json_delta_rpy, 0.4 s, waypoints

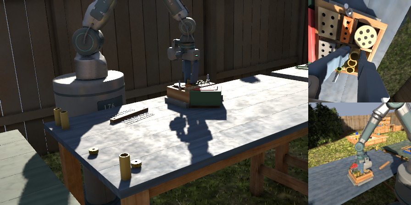R 389 288 847, -2 1 -100, -98 21 2, 27. Base. Camera 1367 -916 1191, -68 68 -28, 71 70 -5

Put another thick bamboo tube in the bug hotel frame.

{"arm": {"position": {"x": -0.4, "y": 0.0, "z": 0.3}, "grip": 0.46}, "base": {"forward": 0.1, "left": 0.0, "turn_left": 0.0}}
